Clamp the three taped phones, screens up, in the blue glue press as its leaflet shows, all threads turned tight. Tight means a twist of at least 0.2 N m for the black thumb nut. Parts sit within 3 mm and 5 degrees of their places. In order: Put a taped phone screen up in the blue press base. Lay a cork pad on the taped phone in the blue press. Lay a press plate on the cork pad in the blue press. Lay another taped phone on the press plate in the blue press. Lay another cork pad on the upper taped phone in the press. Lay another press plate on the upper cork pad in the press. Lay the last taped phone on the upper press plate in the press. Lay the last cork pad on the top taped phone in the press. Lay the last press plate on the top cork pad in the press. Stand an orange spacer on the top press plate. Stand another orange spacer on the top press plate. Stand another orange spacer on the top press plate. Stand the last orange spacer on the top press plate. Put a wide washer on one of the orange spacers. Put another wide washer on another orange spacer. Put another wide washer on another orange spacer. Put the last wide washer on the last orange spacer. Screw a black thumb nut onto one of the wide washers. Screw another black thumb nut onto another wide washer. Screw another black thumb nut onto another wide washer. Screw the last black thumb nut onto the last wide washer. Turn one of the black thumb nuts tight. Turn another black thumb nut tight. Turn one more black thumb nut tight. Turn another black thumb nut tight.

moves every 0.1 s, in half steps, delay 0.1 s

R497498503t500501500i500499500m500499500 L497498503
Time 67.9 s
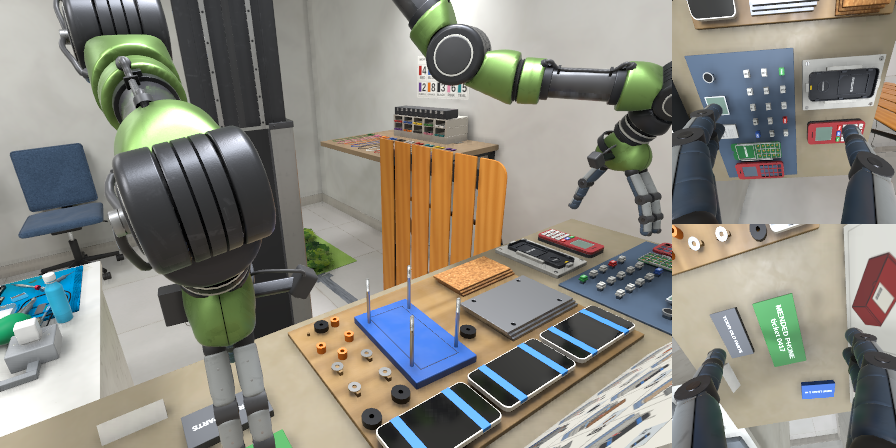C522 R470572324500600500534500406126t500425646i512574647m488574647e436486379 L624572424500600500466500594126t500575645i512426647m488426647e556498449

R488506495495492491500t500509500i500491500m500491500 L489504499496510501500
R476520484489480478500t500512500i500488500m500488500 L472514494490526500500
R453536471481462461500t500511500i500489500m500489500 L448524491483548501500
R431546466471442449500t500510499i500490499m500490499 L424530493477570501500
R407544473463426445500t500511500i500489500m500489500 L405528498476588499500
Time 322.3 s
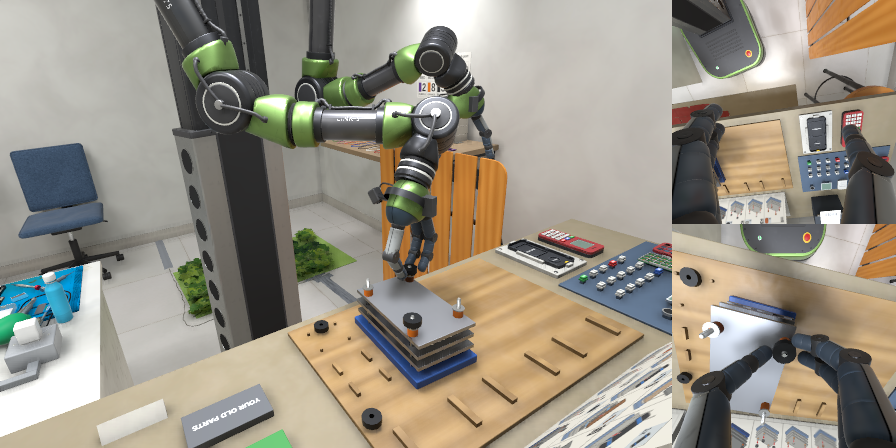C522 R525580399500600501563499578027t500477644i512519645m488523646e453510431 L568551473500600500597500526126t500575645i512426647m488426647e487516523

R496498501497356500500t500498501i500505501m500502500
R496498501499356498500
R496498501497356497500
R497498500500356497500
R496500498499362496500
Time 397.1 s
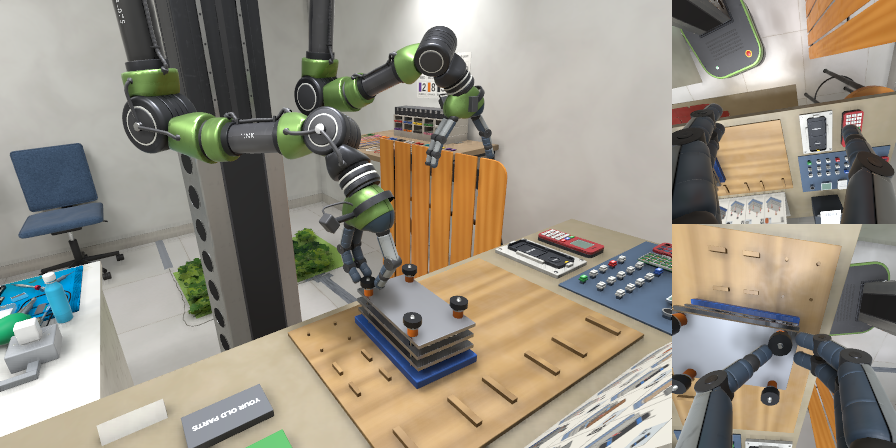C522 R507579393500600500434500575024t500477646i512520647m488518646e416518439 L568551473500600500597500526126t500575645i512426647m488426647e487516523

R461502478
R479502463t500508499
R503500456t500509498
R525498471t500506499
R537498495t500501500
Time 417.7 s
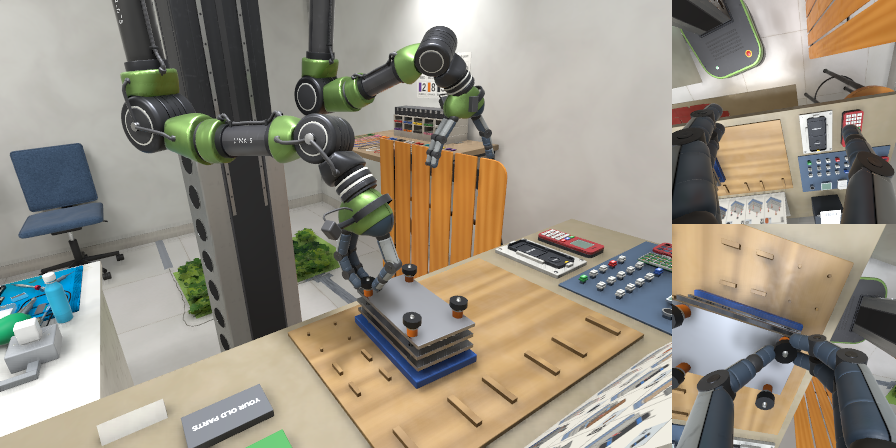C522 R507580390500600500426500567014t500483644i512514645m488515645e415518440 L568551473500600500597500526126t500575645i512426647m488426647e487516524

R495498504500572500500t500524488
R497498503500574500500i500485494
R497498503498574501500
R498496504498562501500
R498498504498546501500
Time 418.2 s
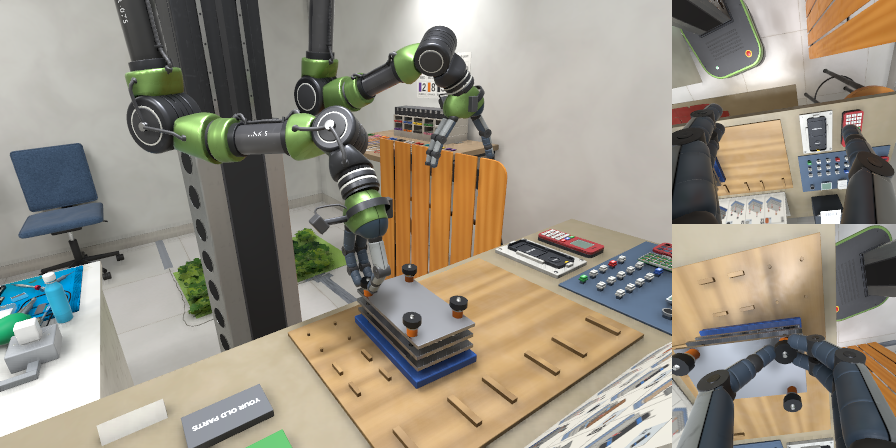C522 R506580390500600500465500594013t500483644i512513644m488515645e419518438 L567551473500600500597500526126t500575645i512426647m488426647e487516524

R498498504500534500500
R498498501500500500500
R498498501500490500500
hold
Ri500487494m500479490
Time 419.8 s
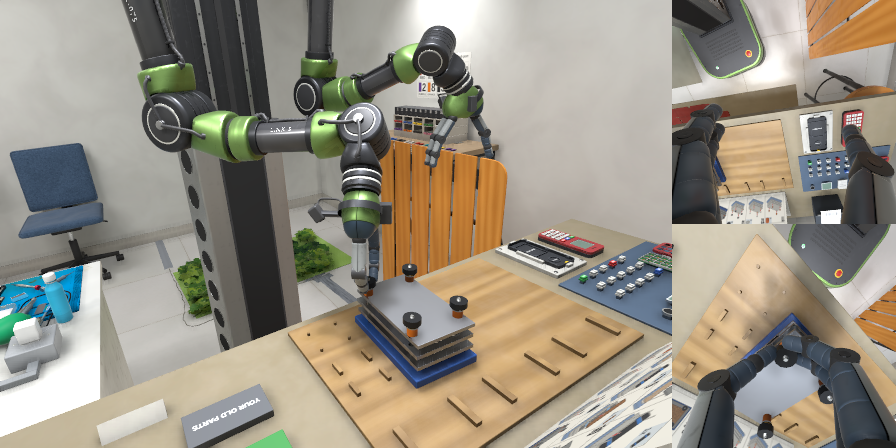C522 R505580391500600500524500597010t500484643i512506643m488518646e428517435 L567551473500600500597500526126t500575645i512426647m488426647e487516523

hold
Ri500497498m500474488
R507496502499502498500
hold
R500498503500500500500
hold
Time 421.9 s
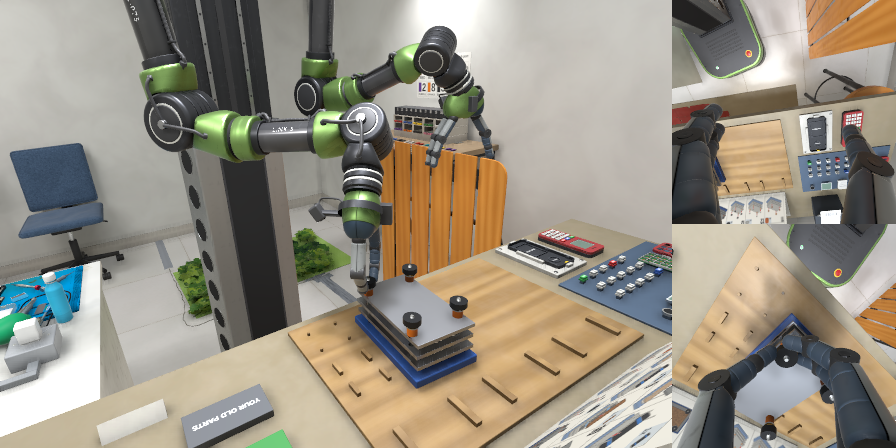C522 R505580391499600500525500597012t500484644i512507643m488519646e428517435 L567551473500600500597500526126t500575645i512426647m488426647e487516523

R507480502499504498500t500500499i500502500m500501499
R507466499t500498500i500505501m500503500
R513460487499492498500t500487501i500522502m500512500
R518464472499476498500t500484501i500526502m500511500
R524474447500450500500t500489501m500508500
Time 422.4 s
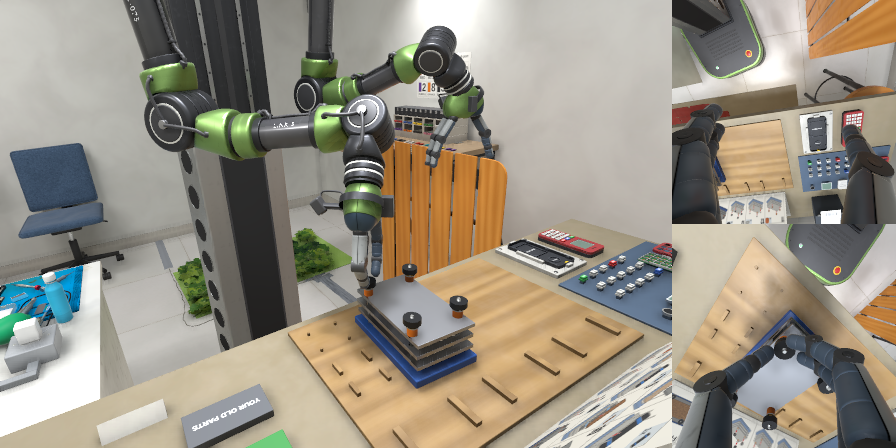C522 R506577391500600500525500597022t500479644i512514644m488523646e429517435 L567551473500600500597500526126t500575645i512426647m488426647e487516523

R531478428500430500500t500496501i500508501
R539480409500412500500
R543482402499402498500i500498501
R540492404499398498500
R536502415499402498500
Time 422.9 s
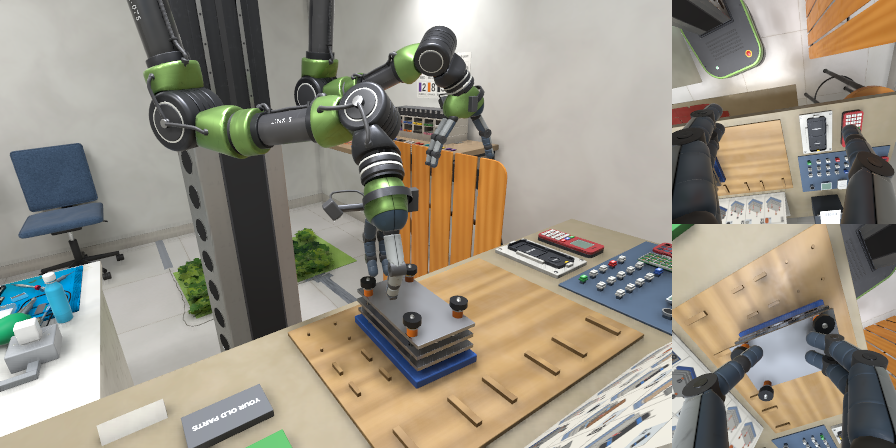C522 R513572376499600501478499598046t500468645i512532646m488531646e432516432 L567551473500600500597500526126t500575645i512426647m488426647e487516523

R526514437497420497500
R517522460497440497500
R506532482497464497500
R501534494
R497532500
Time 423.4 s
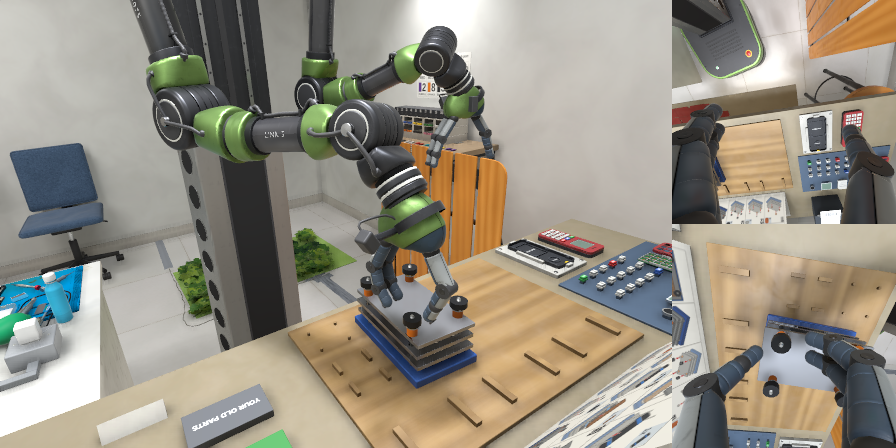C522 R519575364500600500431500573046t500468645i512531647m488531646e436515426 L567551473500600500597500526126t500575645i512426647m488426647e487516524

R498524501t500504500i500496500m500496500
Rt500505500i500495500
R498506501t500501500i500499500m500499500
Rt500507498i500494499m500495499
Rt500501500i500499500m500498500
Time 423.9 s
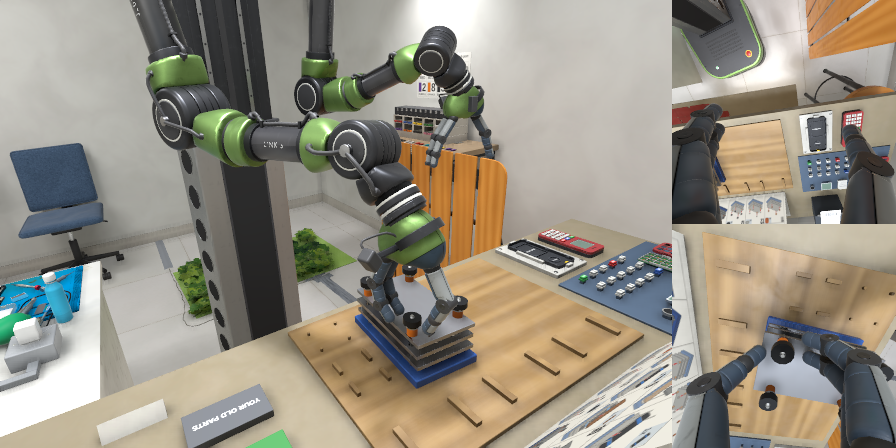C522 R519580364500600500429500571039t500472645i512528647m488528646e436515426 L567551473500600500597500526126t500575645i512426647m488426647e487516524

Rt500508498i500494499m500495499
R498498501t500498501i500501500m500500501
Rt500498501
hold
hold
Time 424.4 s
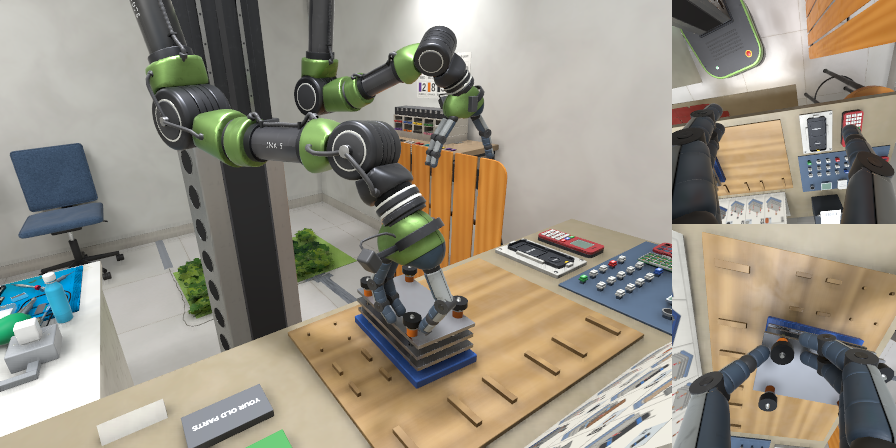C522 R519580364500600500429500571034t500474645i512525646m488525646e436515426 L567551473500600500597500526126t500575645i512426647m488426647e487516524

hold
hold
R500498500
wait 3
R501498502500502500500t500504500i500497501m500496500
R501498502500504500500t500512500i500489501m500488500
Ri500489500
Rt500504499i500497499m500496499
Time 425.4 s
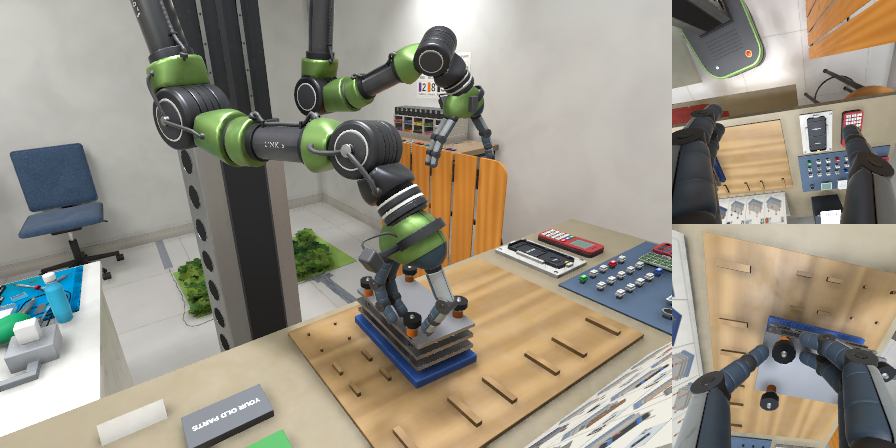C522 R519580364500600500430500571029t500477646i512523647m488522647e436515426 L567551473500600500597500526126t500575645i512426647m488426647e487516524

R500500503500502500500t500511495i500493497m500493497
R498500501500506500500t500519491i500488495m500487494
R498498501500526500500t500524488i500483493m500482492
R497498503500548500500t500524488i500484493m500481492
R498498504500568500500t500525488i500482493m500480492
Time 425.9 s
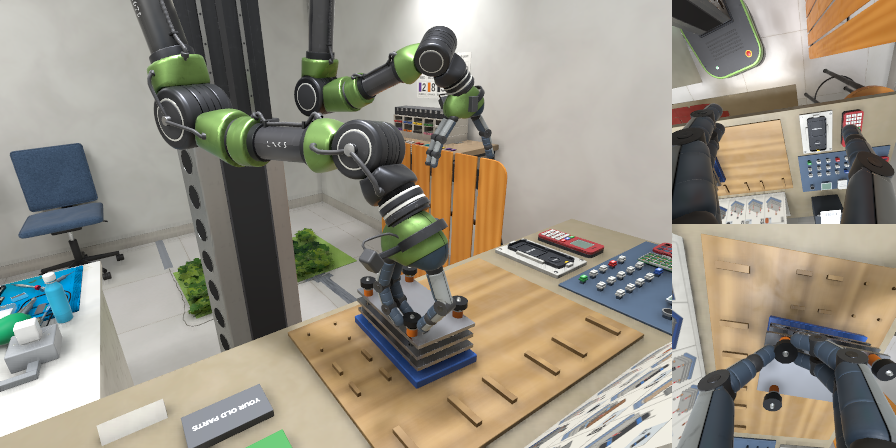C522 R520580363500600500434500575015t500483644i512515645m488516646e437515426 L567551473500600500597500526126t500575645i512426647m488426647e487516524

R498496504500576500500
R498496504500580500500i500483493
R498496504499580498500
R498496504499580498500
R498496504498580501500
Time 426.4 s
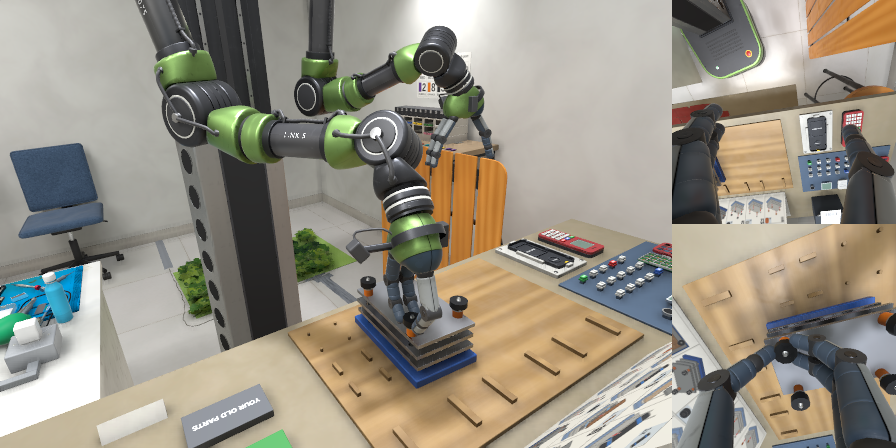C522 R519580363500600500478500597014t500484644i512514645m488515645e442513425 L567551473500600500597500526126t500575645i512426647m488426647e487516524

R500496503498580501500
R500496503500580500500
R500496503500580500500
R500496503500580500500
R500496503500580500500
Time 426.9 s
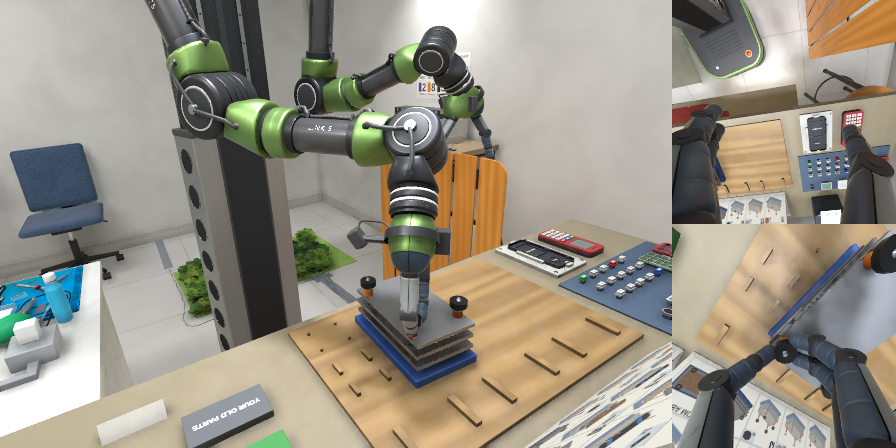C522 R519580363501600500532500595014t500484644i512514645m488514645e450510421 L567551473500600500597500526126t500575645i512426647m488426647e487516524

R501496504500580500500
R501496504500580500500
R501496504501580502500
R501496502501580502500
R501496502501580502500
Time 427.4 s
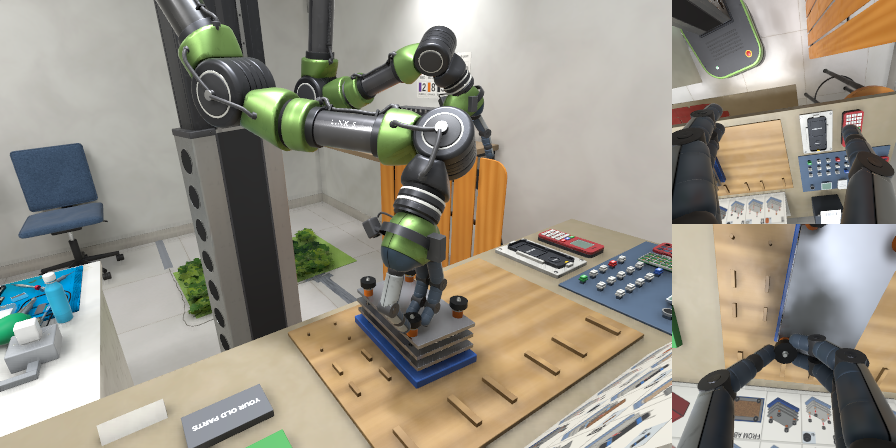C522 R519580364501600500578500563014t500483644i512514645m488514645e459505416 L567551473500600500597500526126t500575645i512426647m488426647e487516524

R501496502500580500500
R501496502500580500500
R501496502500580500500
R501496502500576500500
R501496502500556500500
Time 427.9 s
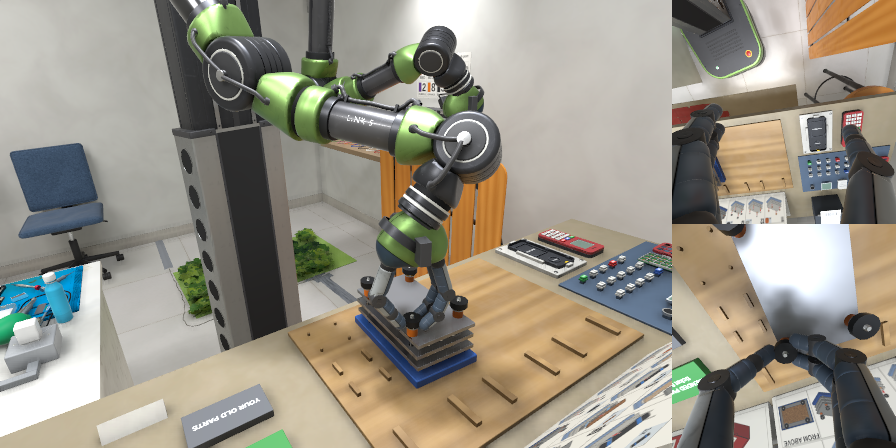C522 R519580364500600500599500513014t500483644i512514645m488514645e466499409 L567551473500600500597500526126t500575645i512426647m488426647e487516524

Ri500483492
hold
hold
hold
R503496500502498499500t500519492i500487495m500487495
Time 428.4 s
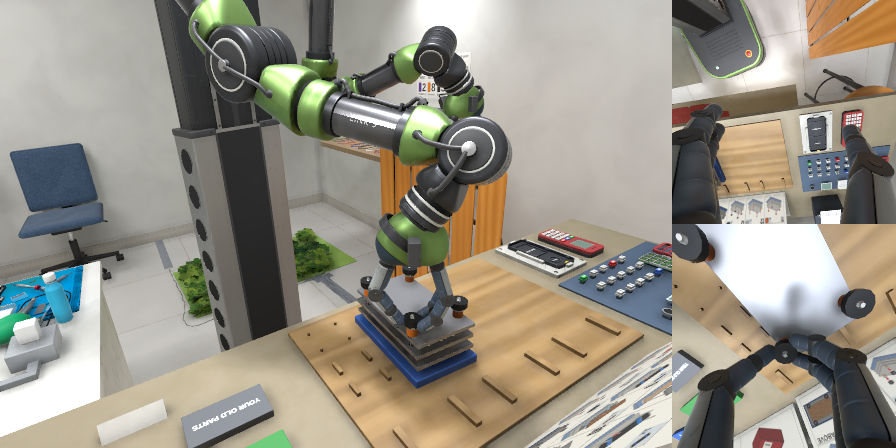C522 R519580364500600500599500488014t500483644i512514645m488514645e468496406 L567551473500600500597500526126t500575645i512426647m488426647e487516524

R503496500502494499500t500507498i500495499m500495499
Rt500499500i500501500m500501500
R503496500500490500500t500498500i500502500m500502500
R501496502499454498500t500498500i500503500m500503500
R501498502499410498500t500498499i500504500m500504500
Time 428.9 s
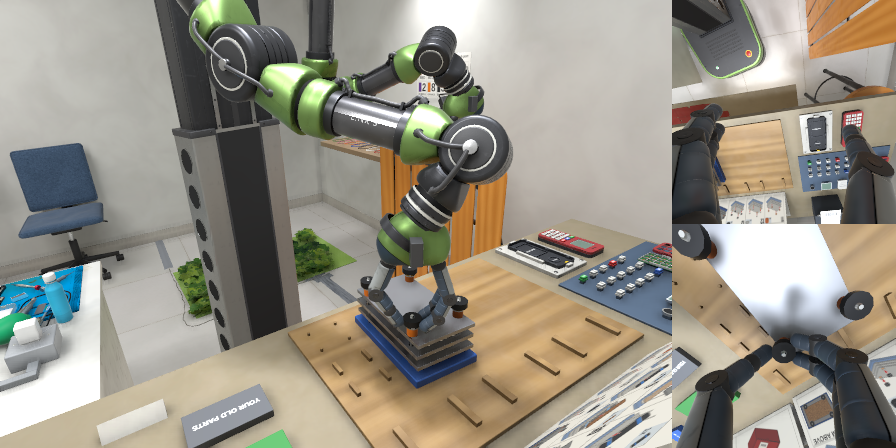C522 R520580364500600500600500492019t500479645i512516645m488516646e468496406 L567551473500600500597500526126t500575645i512426647m488426647e487516524

R498498501499374498500t500494500i500508501m500508501
R497498503500360500500t500494500i500508501m500508501
R494498502498356501500t500494501
R494498502498356501500t500498500
R496498501497354500500i500502500
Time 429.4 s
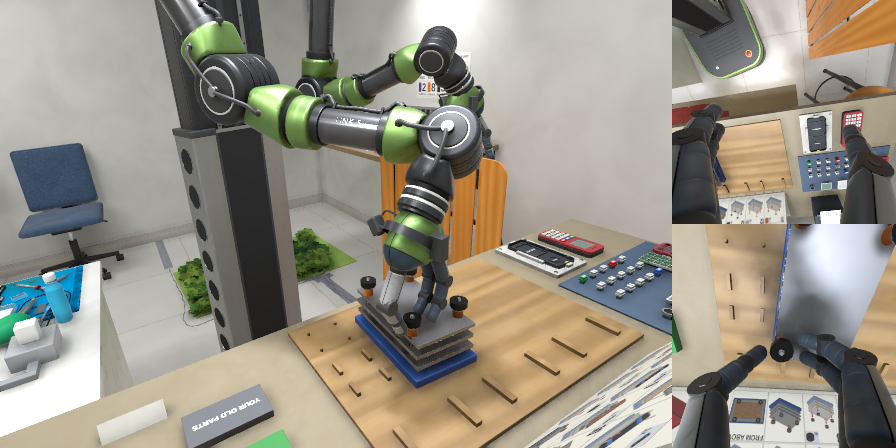C522 R520580364500600501570499571035t500472645i512524646m488525647e460505416 L567551473500600500597500526126t500575645i512426647m488426647e487516524

R497498500497354500500t500501500m500501500
R497500500499354498500
R497500500499356498500
R497500500499362496500
R497498500499370496500
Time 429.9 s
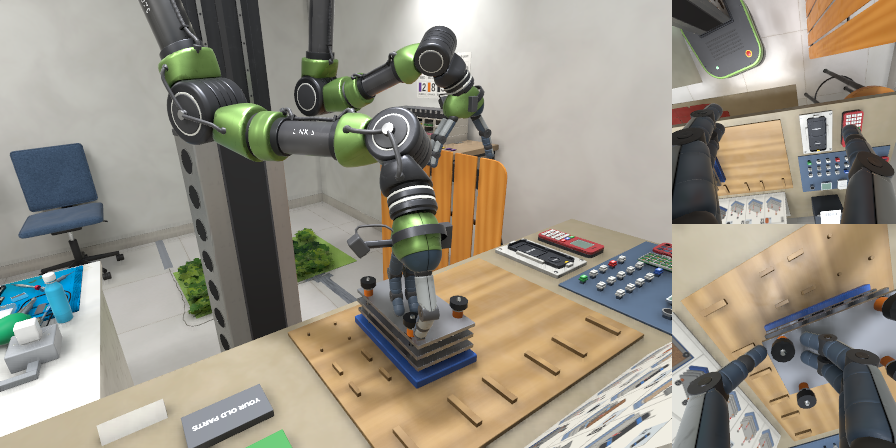C522 R520580364498600501475498597036t500473645i512526646m488526647e444513424 L567551473500600500597500526126t500575645i512426647m488426647e487516524

R499498498498400494500
hold
R499498498
hold
R498498501500498500500
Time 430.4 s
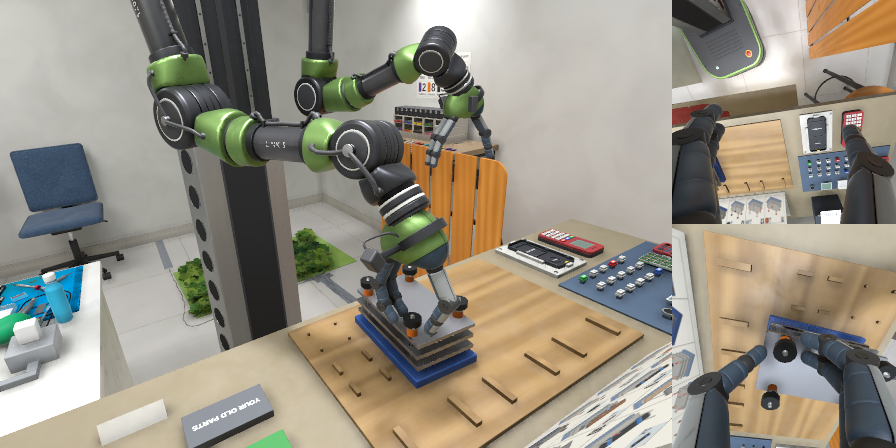C522 R520580364500600500430500571036t500473645i512526646m488526647e437515426 L567551473500600500597500526126t500575645i512426647m488426647e487516524

hold
hold
hold
R497500503500502500500t500506500i500495500m500494500
R495500504500506500500t500512500i500489500m500488500
Rt500509500i500492500m500492500
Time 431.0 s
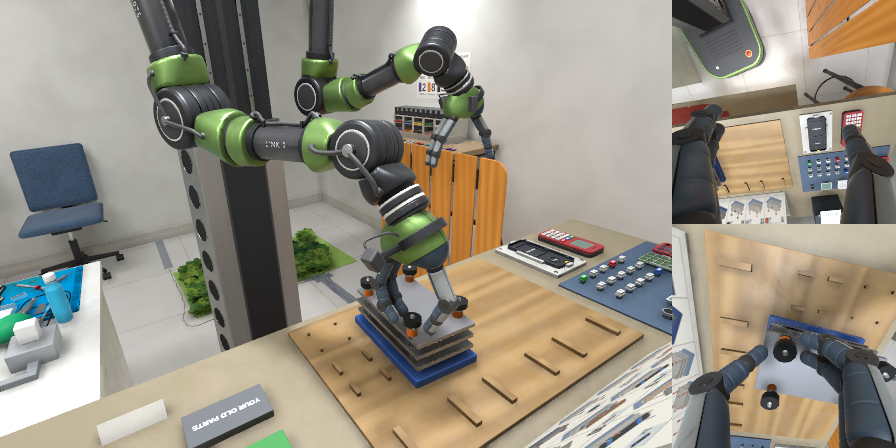C522 R520580364500600500429500571031t500475645i512524646m488523647e437515426 L567551473500600500597500526126t500575645i512426647m488426647e487516524

Rt500507498i500495499m500494498
Rt500515493i500490496m500489495
R497498503500504500500t500524488i500483493m500482492
R497498503500524500500t500525487i500483493m500482492
R495498504500548500500t500525487i500483493m500481492
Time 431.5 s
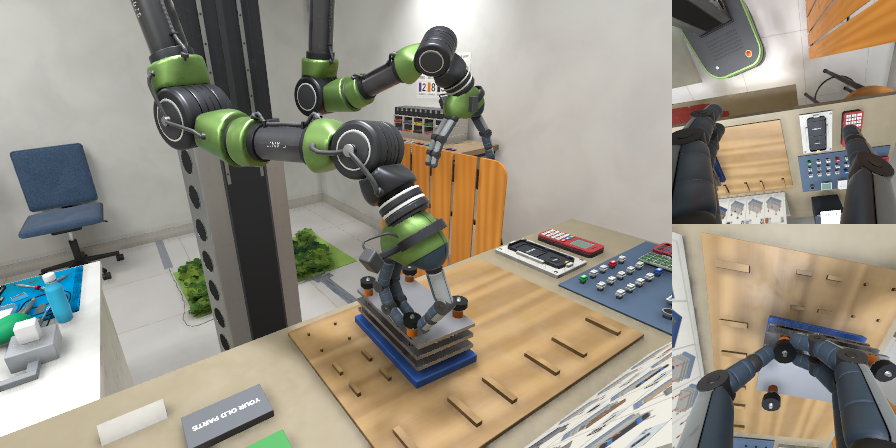C522 R520580364500600500432500573015t500483644i512514645m488515645e437515426 L568551473500600500597500526126t500575645i512426647m488426647e487516524

R495496504500568500500t500525488
R495496504500576500500
R495496504500580500500m500483493
R497496503500580500500
R497496503500582500500
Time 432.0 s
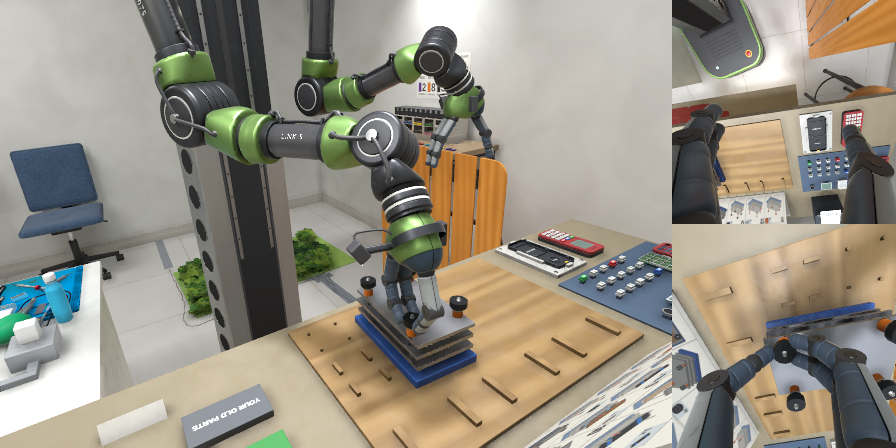C522 R519580364500600500472500596014t500483644i512514645m488514645e440514425 L568551473500600500597500526126t500575645i512426647m488426647e487516524

R495496504500580500500
R497496503498580501500
R498496504498580501500
R498496504498580501500
R498496504500580500500
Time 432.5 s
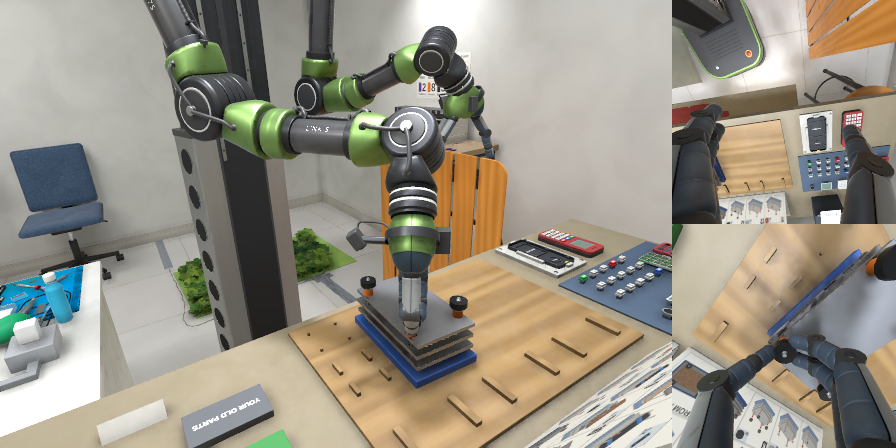C522 R519580364500600500527500596014t500483644i512514645m488514645e448511422 L567551473500600500597500526126t500575645i512426647m488426647e487516524

R498496504500580500500
R498496504501580502500
R498496504501580502500
R498496504501580502500
R498496504500580500500
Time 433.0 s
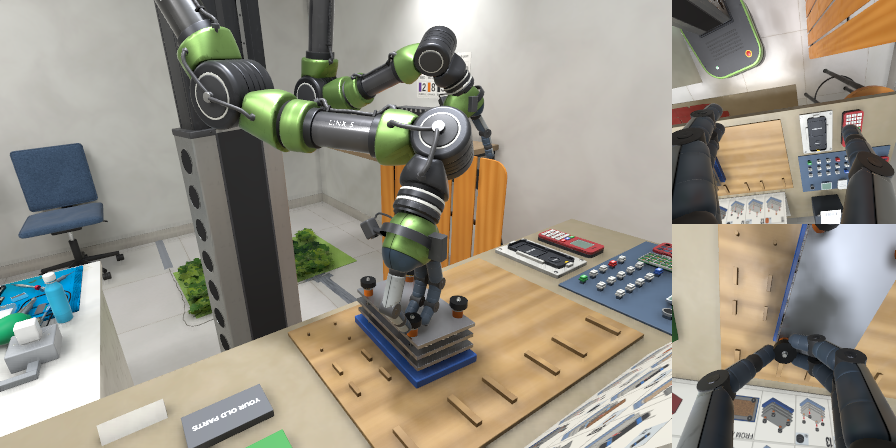C522 R519580364501600500574499568014t500483644i512514645m488514645e457506417 L567551473500600500597500526126t500575645i512426647m488426647e487516524

R498496504500580500500
R498496504501580502500
R500496503501580502500
R500496503501582502500
R500496503501578502500
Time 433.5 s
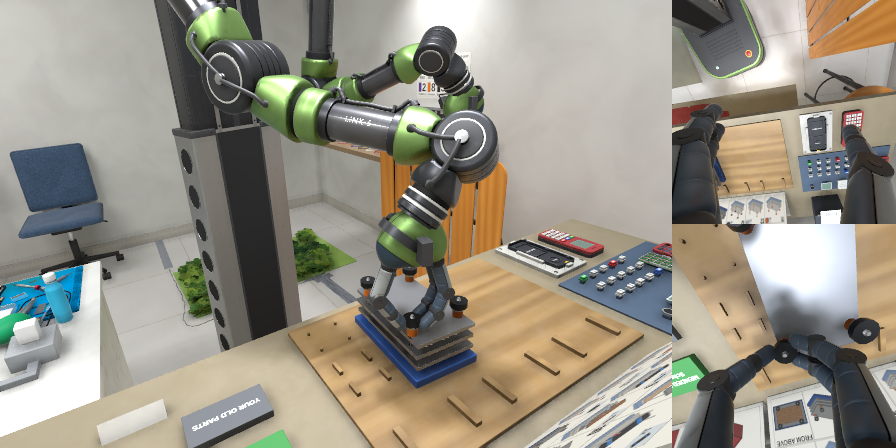C522 R519580364501600500598500519014t500483644i512514645m488514645e465500411 L567551473500600500597500526126t500575645i512426647m488426647e487516524

R498496501500556500500
hold
R498496501500512500500
hold
hold
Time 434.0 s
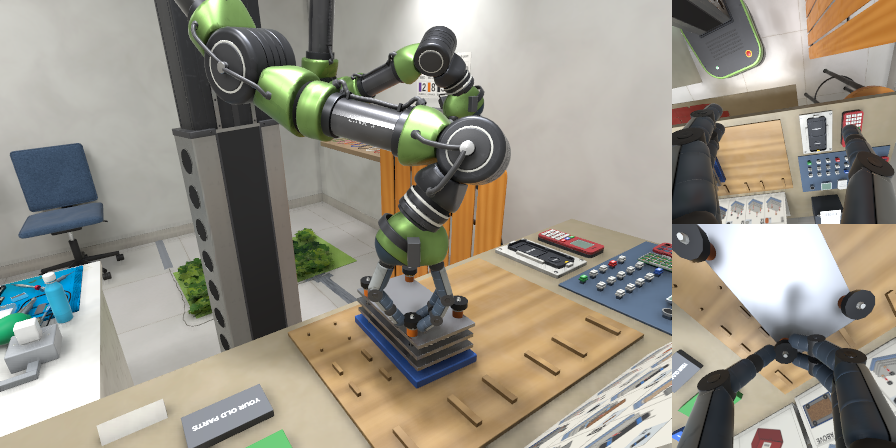C522 R519580364500600500599500489013t500484644i512514645m488515645e467497407 L567551473500600500597500526126t500575645i512426647m488426647e487516524

hold
R498496501500498500500t500512496i500491497m500490497
R500496503500496500500t500501500i500499500m500499500
R498496501500496500500t500499500i500501500m500501500
R498496501500490500500t500498500i500503500m500503500
R498498501500454500500t500497499i500504499m500504499
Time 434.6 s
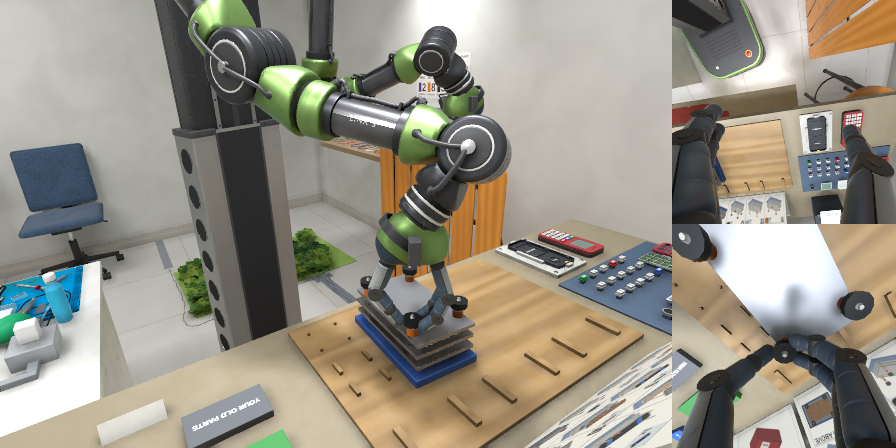C522 R519580364500600500600500490017t500481645i512514645m488516646e468497407 L567551473500600500597500526126t500575645i512426647m488426647e487516524

R498498501500410500500t500494500i500508500m500508500
R497500503500376500500t500492500i500509501m500508500
R497498503500360500500t500492501m500506501
R497498503498356501500t500497501
R496498501497354500500i500502501
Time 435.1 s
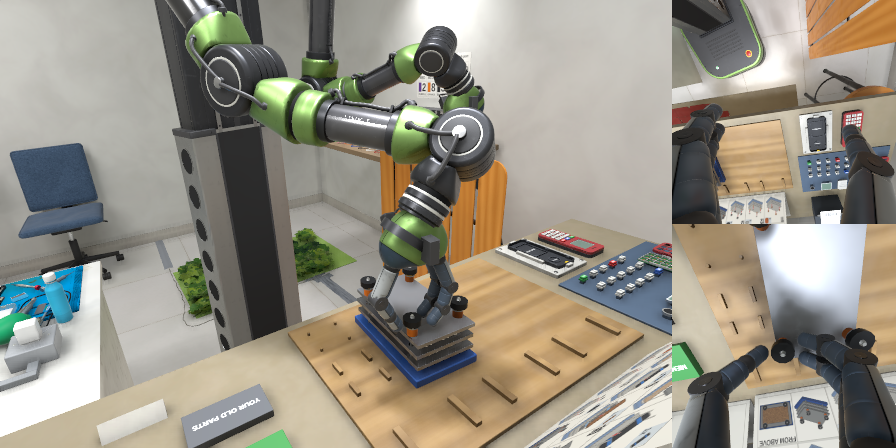C522 R520580364501600501588499547034t500473645i512524646m488524646e462503413 L568551473500600500597500526126t500575645i512426647m488426647e487516524

R496500501497354500500m500501500
R494500499499354498500
R496498501499356498500
R496498501499356498500
R497498500497362497500
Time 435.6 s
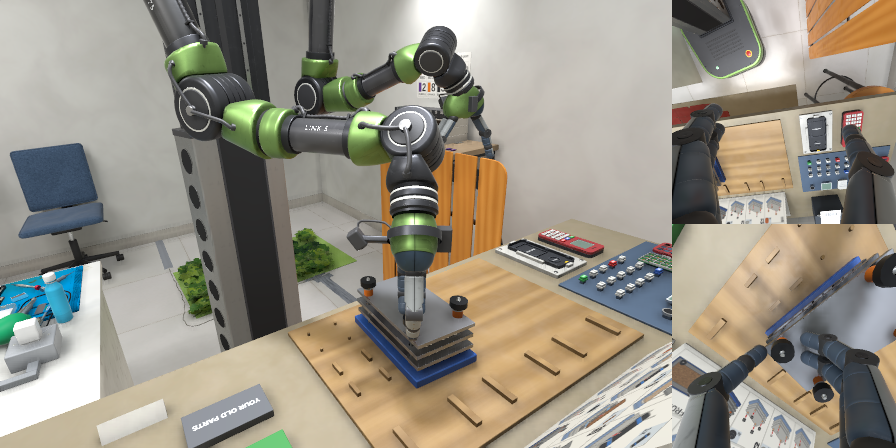C522 R519580364499600501506499600036t500473645i512526647m488526646e446512423 L567551473500600500597500526126t500575645i512426647m488426647e487516524

R497498500499368496500
R499498498499400496500
R500498497499440496500
hold
hold
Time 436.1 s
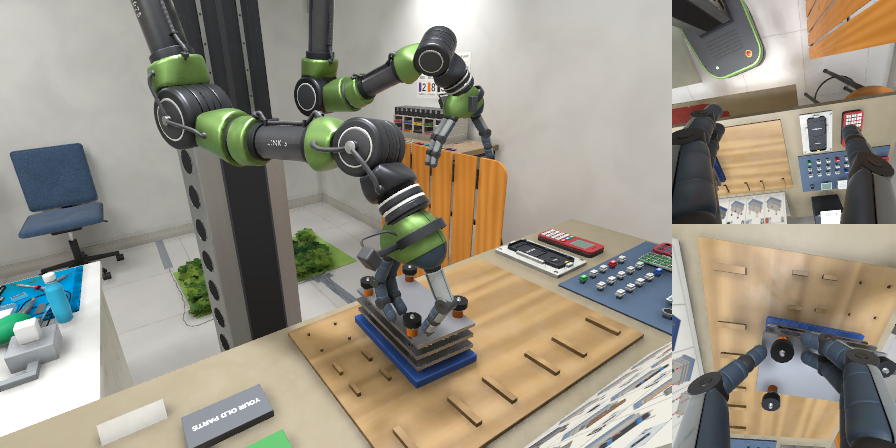C522 R519580364499600500431499572036t500473645i512526647m488526646e437515426 L567551473500600500597500526126t500575645i512426647m488426647e487516524

hold
hold
R498498501500504500500t500506500i500494500m500495500
R498500501500506500500t500512500i500488500m500489500
Rt500509500i500492500m500492500
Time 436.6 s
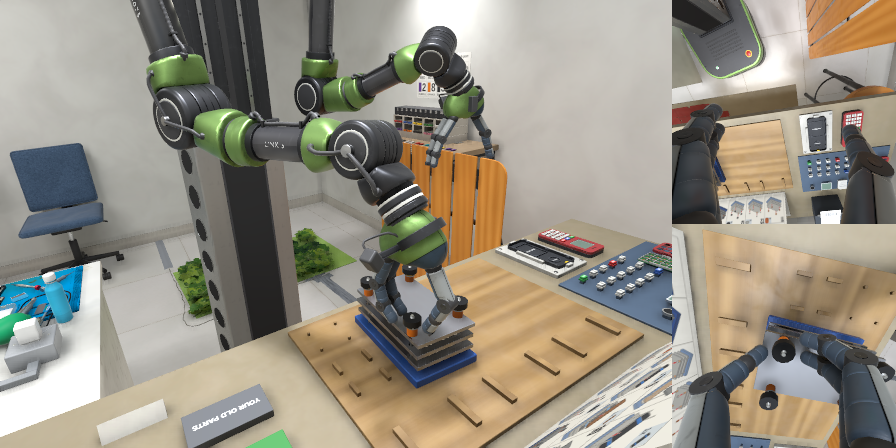C522 R519580364500600500429500571031t500475645i512524647m488524646e436515426 L567551473500600500597500526126t500575645i512426647m488426647e487516524

R498500501t500507498i500494499m500494499
Rt500515493i500489495m500489496
R497498503500504500500t500524487i500482492m500482492
R497498503500526500500t500525487i500482492m500482492
R497496503500550500500t500525488i500482493m500482493
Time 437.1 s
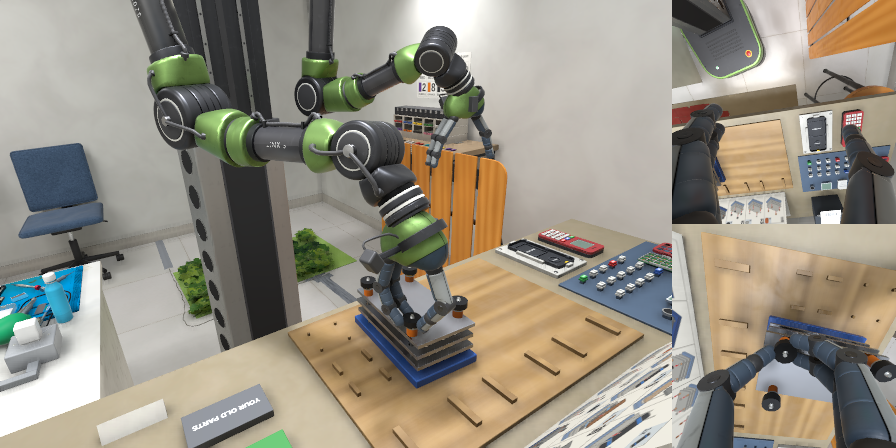C522 R520580364500600500431500573014t500483644i512514645m488515645e437515426 L568551473500600500597500526126t500575645i512426647m488426647e487516524

R495496504500568500500m500482493
R497496503500576500500
R498496504500580500500
R498498501500496500500
Ri500486494m500480491
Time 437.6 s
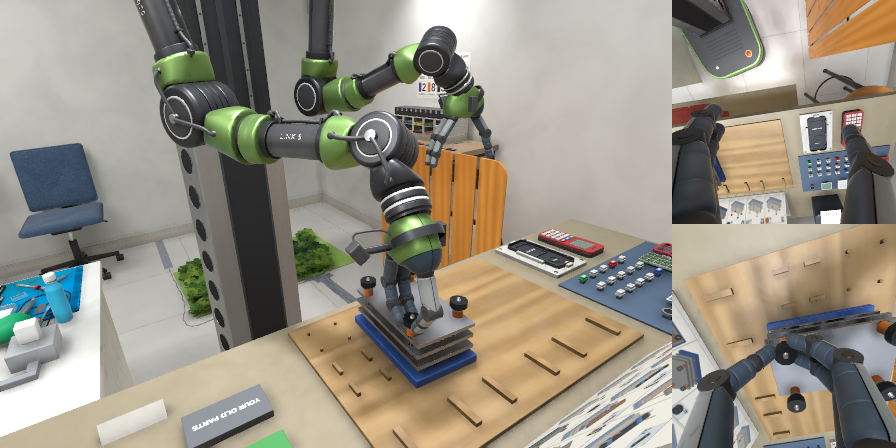C522 R519580363500600501470499595013t500484644i512511645m488517646e440514425 L567551472500600500597500526126t500575645i512426647m488426647e487516524

Ri500489495m500479491
hold
hold
R504498507499518498500
R506498511499540498500
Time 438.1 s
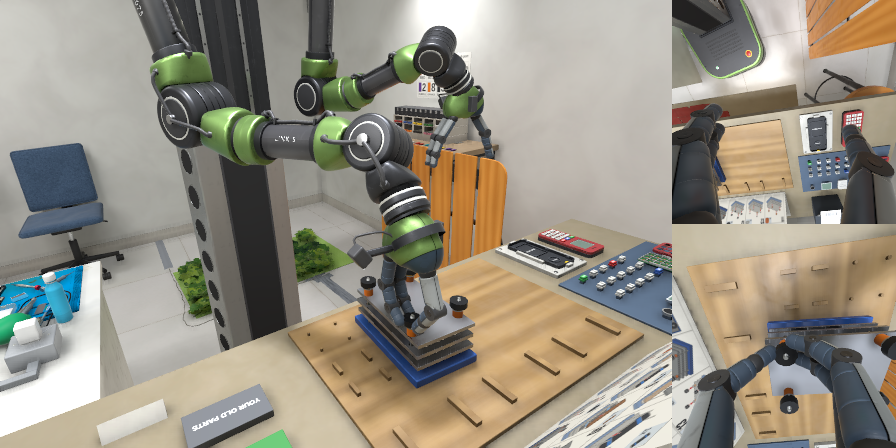C522 R519580363500600501454499589012t500484644i512510645m488517646e439514425 L567551473500600500597500526126t500575645i512426647m488426647e487516524

R506496511499556498500
R506496511499562498500
R505496509499564498500
R506496508499562498500m500478490
R508496506499546498500i500492496
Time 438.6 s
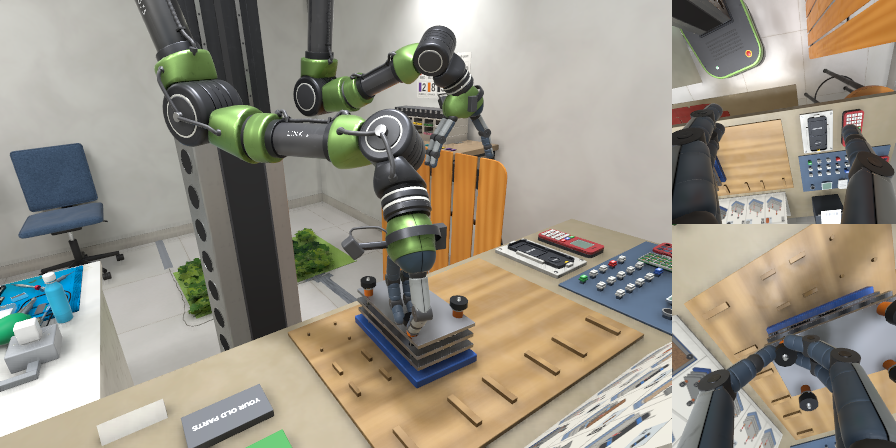C522 R518580363500600500491500600011t500484644i512508644m488517646e442513425 L567551472500600500597500526126t500575645i512426647m488426647e487516524

hold
Ri500495497m500476489
R509496505500504500500
hold
hold
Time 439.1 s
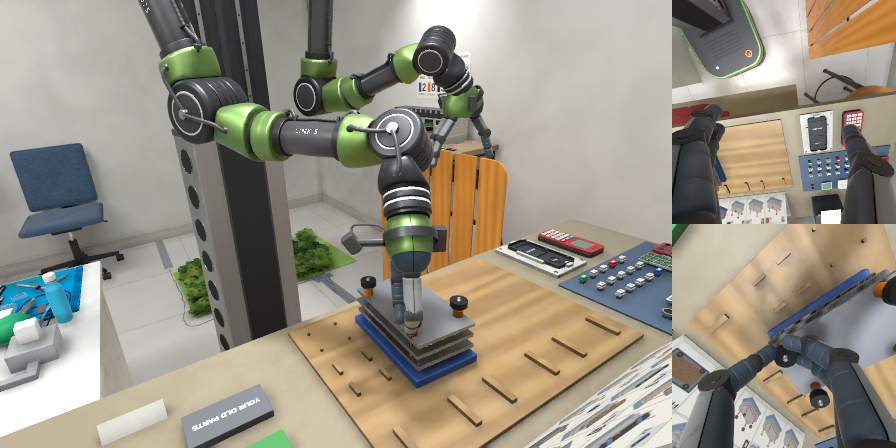C522 R518580364500600500505500600011t500484644i512506643m488518646e445512424 L567551472500600500597500526126t500575645i512426647m488426647e487516524

R500498503500500500500
Ri500496498
hold
hold
R500498503500500500500
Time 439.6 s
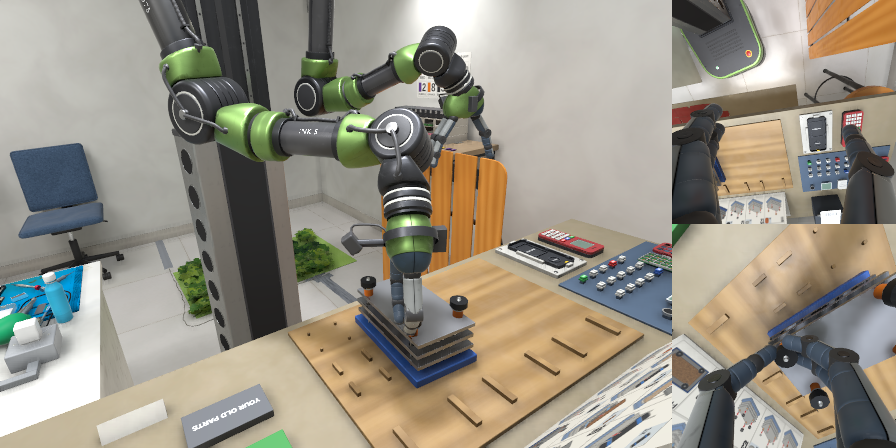C522 R518580364500600500504500600011t500484644i512507644m488518646e444512424 L567551473500600500597500526126t500575645i512426647m488426647e487516524

Ri500496498m500474488
hold
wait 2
R498498501500500500500
hold
hold
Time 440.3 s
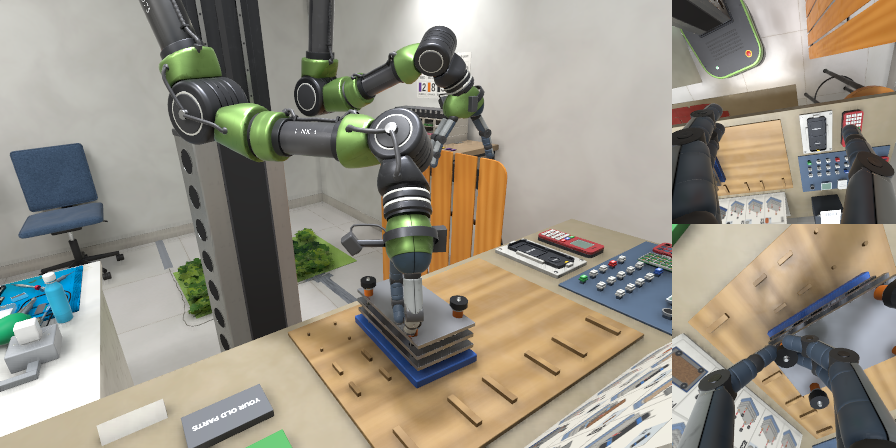C522 R518580363500600500503500600011t500485644i512507644m488518646e444513424 L567551473500600500597500526126t500575645i512426647m488426647e487516524

hold
R505498506t500514494i500498499m500483493
R511496507499502498500t500502499i500499500m500497499
R512496508t500499500i500501500m500501500
R511494507499502498500
R509480505499504498500t500499500i500503500m500502500
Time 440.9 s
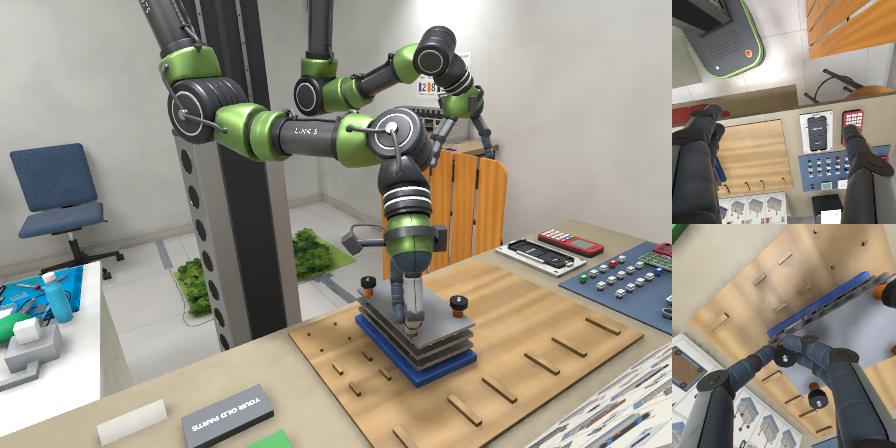C522 R518580364500600500503500600014t500482644i512507644m488519646e444512424 L567551472500600500597500526126t500575645i512426647m488426647e487516524

R509466505t500499499i500505500m500503500
R518458509499496498500t500490500i500519501m500510500
R527458514500480500500t500485500i500524501m500510500
R539464522500456500500t500488501i500519502
R554466528500434500500t500495501i500509501
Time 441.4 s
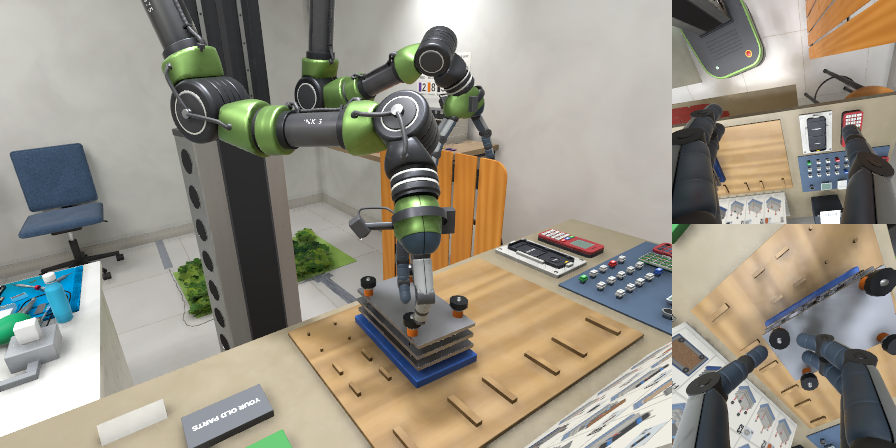C522 R522574365500600500498500600039t500471644i512526645m488528646e445512424 L568551473500600500597500526126t500575645i512426647m488426647e487516524

R564470533500416500500i500502501
R568478535500406500500
R561494530500404500500
R550512526499408498500
R532526517500424497500
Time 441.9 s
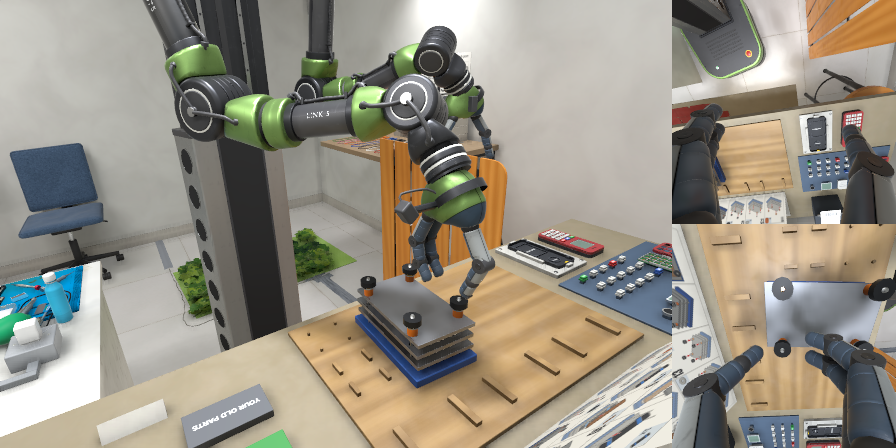C522 R534570372499600500442500582045t500468645i512531646m488531646e447512424 L567551473500600500597500526126t500575645i512426647m488426647e487516524

R519534510500444497500
R505538503500466497500
R498538501
R498532501
R498524501t500504500i500496500m500497500
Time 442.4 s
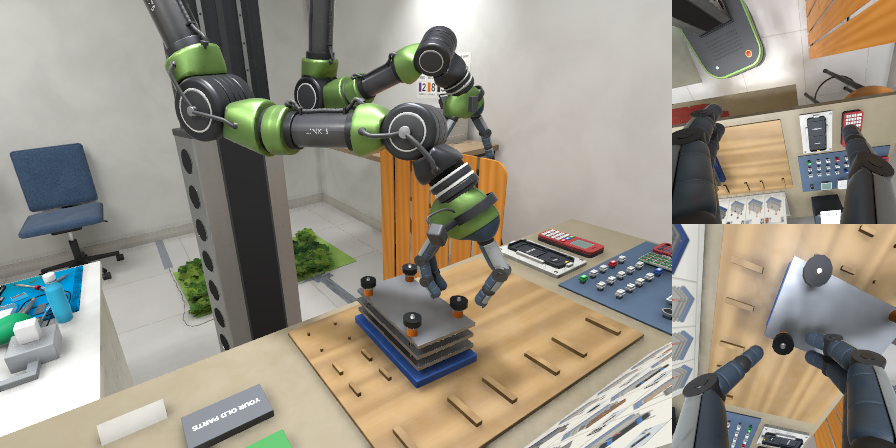C522 R538577373500600499419500559045t500468645i512531646m488531646e447511423 L567551473500600500597500526126t500575645i512426647m488426647e487516524

R498514501i500495500m500496500
Rt500504500
Rt500506498i500495499m500496499
Rt500501500i500499500m500499500
Rt500506499i500495499m500496500
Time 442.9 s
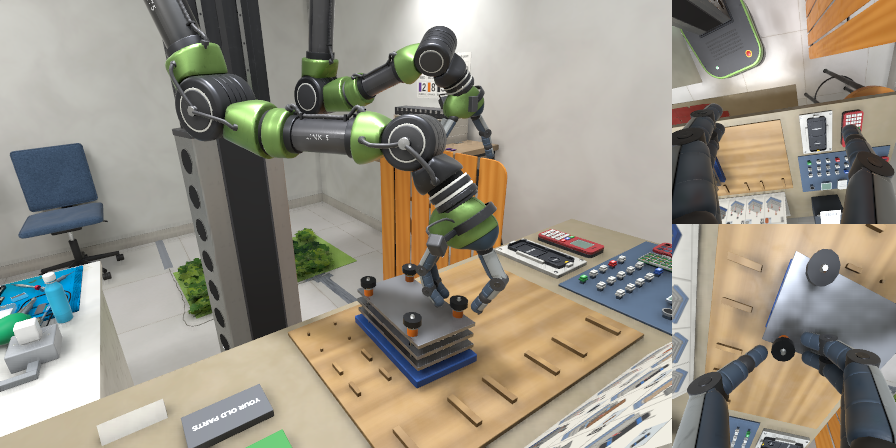C522 R538580373500600500419501559034t500474644i512525646m488526646e448511423 L567551473500600500597500526126t500575645i512426647m488426647e487516524

Rt500498501i500501501m500500501
hold
hold
R497498500500504500500t500503500i500496500m500496500
R496498498500506500500t500511500i500488500m500488500
Rt500506499i500494499m500495499
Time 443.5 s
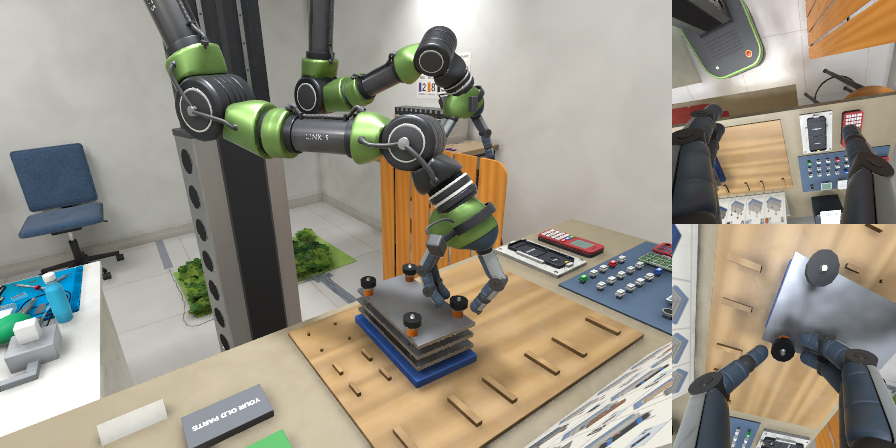C522 R538580373500600500420501560032t500475645i512524647m488524647e447511423 L567551473500600500597500526126t500575645i512426647m488426647e487516524

Rt500501500i500498500m500498500
R497500500t500502499i500498499m500499499
R497500500500504500500t500513496i500490497m500490497
R497498500500524500500t500523490i500482493m500482493
R497498503500546500500t500527487i500479492m500480492
